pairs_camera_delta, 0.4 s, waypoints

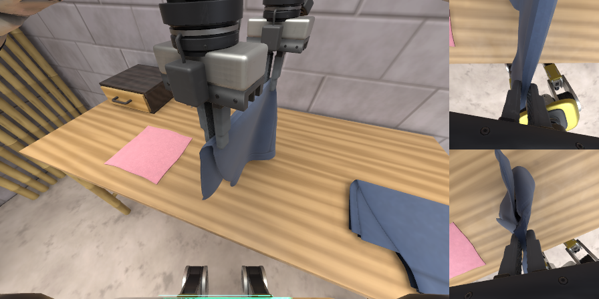R 107 -157 359, 4 70 71, 84 36 -40, 8. L -12 -19 232, 5 70 71, 84 36 -41, 11. Base. Head 0 48. Camera 1277, 0 -67 -74

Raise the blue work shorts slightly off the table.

R: position x=+59 y=+43 z=-44 rotation rx=-2.9 ry=+10.5 rz=+5.4 grip=-3 | L: position x=+25 y=+23 z=-26 rotation rx=-2.7 ry=+10.5 rz=+5.7 grip=-5 | base forward=+0 left=+0 turn_left=+0.0
